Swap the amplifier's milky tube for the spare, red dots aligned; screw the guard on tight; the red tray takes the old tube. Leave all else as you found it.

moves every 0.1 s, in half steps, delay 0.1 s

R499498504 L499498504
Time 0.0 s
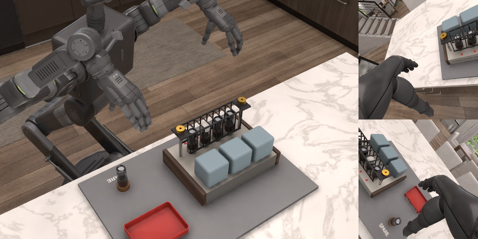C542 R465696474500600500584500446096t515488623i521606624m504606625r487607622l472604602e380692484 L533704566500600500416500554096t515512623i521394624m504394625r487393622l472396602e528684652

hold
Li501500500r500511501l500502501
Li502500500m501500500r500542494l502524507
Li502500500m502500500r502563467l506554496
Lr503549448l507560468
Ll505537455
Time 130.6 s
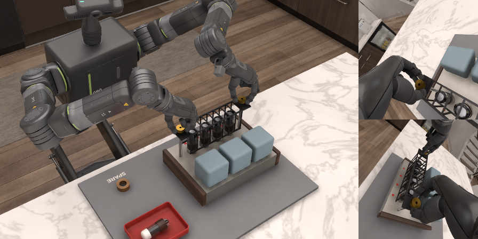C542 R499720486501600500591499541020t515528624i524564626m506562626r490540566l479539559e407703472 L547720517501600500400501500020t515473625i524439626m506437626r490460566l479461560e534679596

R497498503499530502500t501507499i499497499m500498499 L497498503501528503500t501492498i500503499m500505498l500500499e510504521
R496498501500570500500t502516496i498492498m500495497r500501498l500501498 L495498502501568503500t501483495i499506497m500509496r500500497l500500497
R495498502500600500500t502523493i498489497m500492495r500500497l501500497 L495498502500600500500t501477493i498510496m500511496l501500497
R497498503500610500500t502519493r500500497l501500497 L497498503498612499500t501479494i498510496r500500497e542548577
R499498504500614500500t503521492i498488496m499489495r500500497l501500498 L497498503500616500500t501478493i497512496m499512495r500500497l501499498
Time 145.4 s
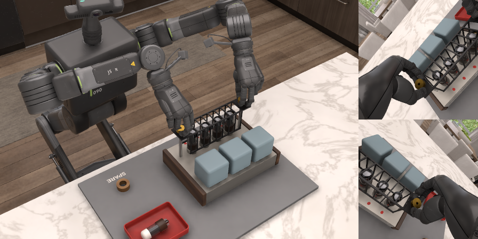C542 R499720486500600500556500417017t514530624i524562626m506562625r490540559l479540554e407683482 L547720518500600501483499599017t516470624i523438625m506438625r490460560l479460555e546697615

R497498501500620500500r500501498l500501498 L498498499498620499500r500499497l500499498
R497498501499618502500e595488579 L497498501498616499500
R497498501499608502500 L496498499500608500500
R497498501499570502500r499501499l500501499 L496498499500570500500t499480493r500499499l500499498
R497498501500530500500 L496498499500530500500
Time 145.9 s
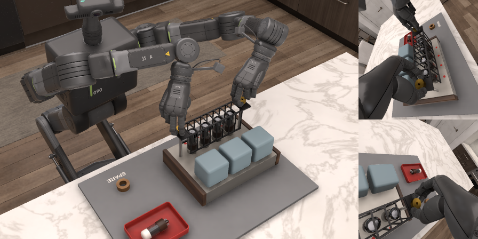C542 R499720486500600499464500407017t514530624i524562626m505562625r490541557l478541551e428678499 L547721518499600500571501570017t517470624i524439625m506438625r490459557l478459552e547705601

R495498502 L496496501501506498500
Rr500502499 Lt498480493m499509496r499499499
Rt504515496i498491497m500494498
Rt502507498i499495499m500497499r500501500 Lt499490497i499505498m500504498r500499500
R497498501t499500500i500499500m500499500r500499500 L496496499501500498500t501500500i500501500m501500500r501501501
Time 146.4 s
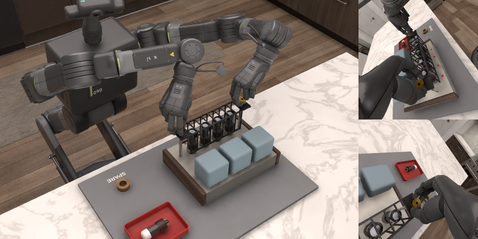C542 R499720486500600499458500409017t515530624i524563626m505562625r490543556l478542551e431679501 L547720518499600500575501566017t517470624i524439625m505439625r490458556l478458550e546705597

R497498501500478500500t499499500i500501500m500501500 L498498499501478498500t500501500i500499500m501499500e503494522
R497498501500438500500t499499500m500501500r500499500e453478477 L497498501501438498500t500501500i500498500m500498500
R496498501500404500500t500498500i500502500m500502500e422476457 L497496503501402498500t499501500i500498500m500497500
R495498502500388500500t500498500i500502500m500503500 L495496502500386500500t500502500i500498500m500497500
R496498501500384500500t500496500i500505500m500505500r500499502l501498502 L496496501500384500500t499503500i500495500m500495500r499500503l501502502
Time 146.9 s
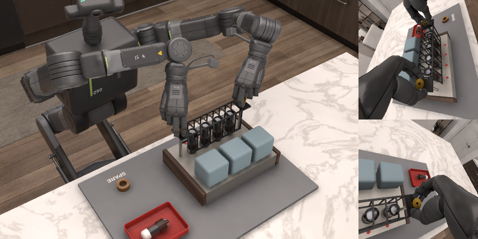C542 R499720486500600500502500400023t515527624i524565626m505565626r490542556l478542551e423675496 L547720518501600501539499592023t517473624i524436625m506435625r491459557l478458550e548703606

R496498499500384500500i500504499m501505499r500499506l501498505 L496498499499384502500t498502500m500496500r500501504l501502505e490466539
R497498497500384500500m501503500r500499505l500499504 L498498499498384499500r500501503l500501504
R498498499502382501500l500499503 L498496499498380499500r500501505l500501502
R497496501502380501500r500500502 L496496499500380500500l500501504e472442464
R496498499501382498500r500500502l500500502 L496496499500382500500r500500504
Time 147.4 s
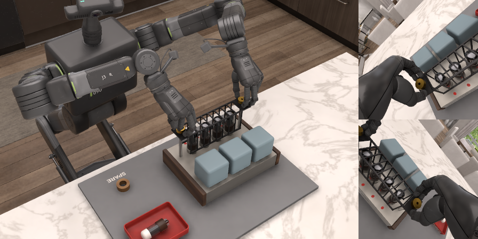C542 R499720487499600500585500448031t514524624i524569625m506570625r490541561l478539555e404685479 L547720518500600500444500583030t516476624i524431625m506431625r490460562l478461555e545695614

R496498499501384498500t501504500i500497500m500496500r500500504l501500504 L497496501500382500500t499496500i500504500m500503500r500500503l500500504
R496500499500386500500t501505500i500496500m500495500 L497498501500384500500t499495500i500505500m500505500e458452417
R498498499500400500500t500505500i500496500m500495500 L497498501500398500500i500505500
R499498502501436498500t500504500i500496500m500495500 L497496501503436499500t500496500i500505500m500505500
Rt500504500i500496500m500495500 L497498503502474501500t500496500i500505500m501500500
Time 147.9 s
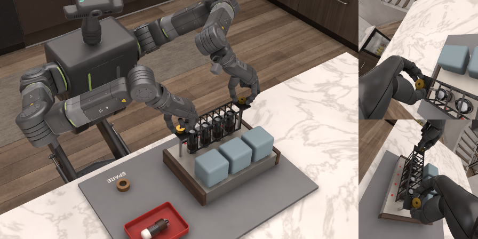C542 R499720486500600500593500537022t515529624i524565625m506565626r490541566l479539560e405701472 L547720517500600499400500504021t515472624i524436625m506435625r490460566l478461560e536682598

Rt500499500i499498500m500499500 Lt501499500i500501500m500501500
R497498503499514502500t501507498i499498499m500497498 L497498503500514500500t502490497i499504498m500505498r500499498l501500498
R497498503499552502500t502516495i499494498m500493497r500500497l500500498 L497500501500552500500t502482494i498508497m499510496r500500497
R497498503500590500500t503523492i499490497m499489495 L497498501500588500500t501485495m499508496l501500497e535530568
R499498504500610500500r500500497l501500497 L499498504500610500500i499506498r500500497
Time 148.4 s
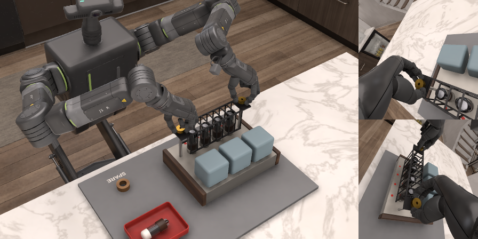C542 R499720486500600500598500521018t514531624i524564625m507563625r490541564l479539558e405701472 L547720517500600500402500521017t515469624i524438625m506436625r490460564l479461558e537683598

R499498504500614500500i498489497m499488495r500500497 L499498502500614500500t501487496m500507497r500500497l501500497e536548571
R499498502500618500500r500500497l501501497 L499498502499618502500t501485495i499508497m500508497r500500497
R499498502498620499500r500500497e538428552 L499498502499620502500t500482494i498509497m500509497r500500497l500500498
R499498502498620499500 L499498502497620501500t500480493i498509497r499500497l500500498
R497498501498618499500t504521493r500501497l500500498 L498496499498618499500l500500498
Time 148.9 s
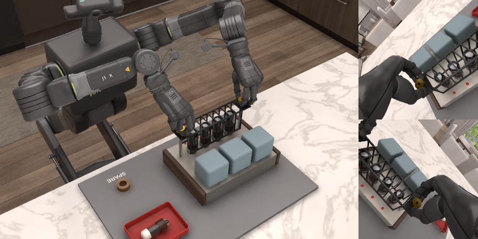C542 R499720486500600500571500430017t514531624i524563625m506562625r490540560l479540554e404686479 L547720518500600501464499593017t516469624i524438625m505437625r491460560l479461554e545695614

R498498499500620500500e587462572 L498498499500618500500r500499498l500499498
R498498499499620502500 L498498499500618500500
R497498501499618502500m500490496r499501498l500501499e595486579 L498498499500616500500
R497498501498608499500t502516495i499492498m500492497e591514561 L496498499499608502500t500485495i499507498m500507497
R496496501498572499500t501506499i500497499m500497499r500500501l501500500 L496498499500572500500t500495499i500503499m500502499
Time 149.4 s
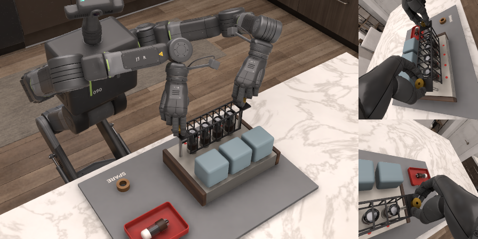C542 R499720487500600500479500402017t514531624i524563625m506562625r490542557l479541552e424677495 L547720518501600500558500581017t516469624i524438625m505437625r491459557l479460552e548704605

R496498501500526500500t500499500i500501500m500500499r501499501l500499501 L496498499500528500500t500501500i499500500m500499500
R496496501500466500500t500499500m500501500e476484491 L496496499503466499500t499501500i500499500
R496498501499418502500t501499500i500502500m500502500e437474469 L496498501503418499500t498501500i500498500m500498500
R496498501499392502500t500498500i500502500m500502500 L496498501502390501500t499502500i500498500m500497500
R495498502502386501500t500496500i500504500m500505500r500500501l501500501 L495498502500386500500t500503500i499497500m500496500e501478575
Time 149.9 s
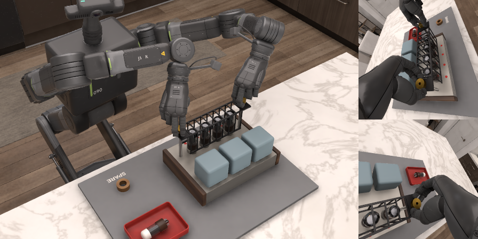C542 R499720486500600499493499400022t514528624i524565625m506565625r491541558l478540553e425677497 L547720518501600500548499588022t516472624i524435625m505435625r491459557l479460552e548704603

R498500499503384499500m500505500r499500503l501499504 L496498499498384499500
R496498499501386498500r499499503 L496496499498384499500t500502500i500498500r500501502l500501502
R496498499500384500500t501499500 L494496498500384500500i500498500m501499500r500501504l500501504
R497498501500382500500m501500500r500500502l500500502 L496496501500382500500t499501500r500501504l500501503e476444478
R498498499500382500500r500500502 L498498499500380500500r499499505l500500504
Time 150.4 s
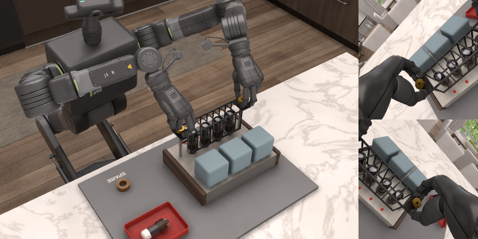C542 R499720487499600500580500440030t515525624i524569625m506570625r490540561l479539557e405684480 L547720518500600501453500588028t516475624i524432625m506431625r491460560l479461555e546696614

R498498499501384498500t500501500i500499500m500499500r500500505l500500503 L498498499500382500500t499499500i500501500r499499505l500500504
R498500499501384498500t500505500i500495500m500495500 L498498499500382500500t500496500i500505500m500504500e459448419
R498500499500388500500m500495500 L497498501500386500500r500500502
R498498499500416500500t500504500i500495500m500495500 L497496501501414498500t500496500i500505500m500504500
R497498501500456500500t500499500i500495500m500495500 L497498503502456501500t500496500i500505500m500504500
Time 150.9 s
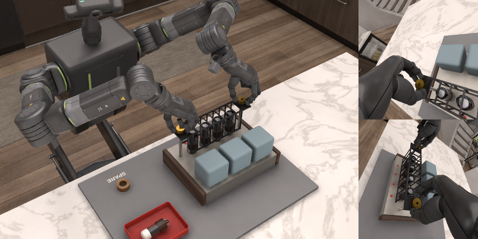C542 R499720486500600500595500531022t515528624i524565625m506565625r490540566l479539560e404701472 L547720517500600499400500510022t515472624i523435625m506435625r490460566l478461559e538683600

Ri499499500m500495500 L497498503502488501500t500499500i500505500m500499500
R496498505500500500500t500501499i499498499m500499499 L496498505500502500500i500501500m500501500
R497498503500532500500t501511498i499494498m500496498r500500498l500501499 L497498503500532500500t500490497i499504498m500504498r500500499l501500499
R495498502500574500500t502519495i499490497m499492496r500500497l501500497 L497500501502572501500t501482495i498508497m500509497r500500497l501500497e526518556
R497496503498604499500t503523493i498488496m499489495r500500497l501500497 L497498503502602501500t501478493i498511496m499510496
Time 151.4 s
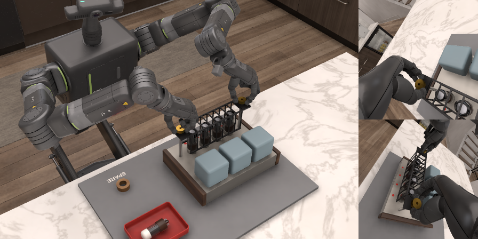C542 R499721486500600500596500529019t515529624i524563625m506563625r490540565l479539559e406703471 L547720517500600500401500512018t516470624i524438625m506436625r490460565l479461559e536683597

R499498504500614500500t503521493i498487496r500500497l501500497 L497498503500614500500t501480494i499510497r500500497l501500497
R499498502500618500500m500488495r500500497l501500497 L499498504499618502500t501480493i499511496m500510496r500500497
R499498502500620500500r500500497e528426546 L499498502499620502500t500480493l501499498e531556554
R499498502498620499500r500500497l500500498 L499498502497620501500m500510496r500500497l500500498
R497498501498620499500t505521493r500500497l500500498 L500498500497618501500i498510497l500500498
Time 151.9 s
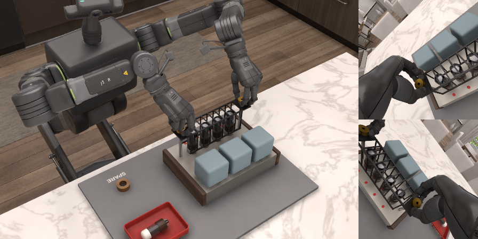C542 R499721486500600501578500438017t513531624i524562625m506562625r490540560l479539555e404688477 L547721518500600501454499589016t516469624i524439625m507436625r490460561l479460555e545694613

R497498501498620499500e582456568 L500498500497618501500r500499497l500500498e520558475
R497498501500622500500r500501498l500501498 L500498500500620500500
R497498501499620502500e595478579 L500498500499620502500
R497498501499618502500 L499498497499618502500r500499499l500499499
R497496501497590501500i497487496m499490496r499501499l500501499 L499498497499592502500e486498422
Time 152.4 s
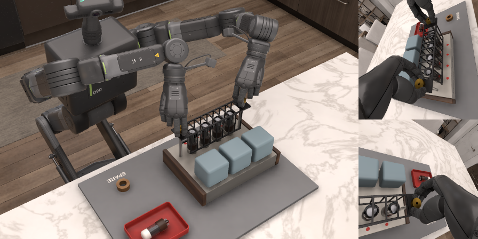C542 R499721486500600501488501401017t515530624i525562625m506562625r491540557l479540552e422678493 L547721518500600501551499586016t517469624i524439625m506436625r490459558l479460552e548705607

R497498501498550499500 L496498499500550500500
L496498499500516500500t498480492r499499499l500499499
Rt504518494i498488496m500491496r500502499l500501500 L496498499
Rt503514495i498490496m500493497
Rt502511497i499492498m500495498r500501500 Lt498485495i498508497m500507497
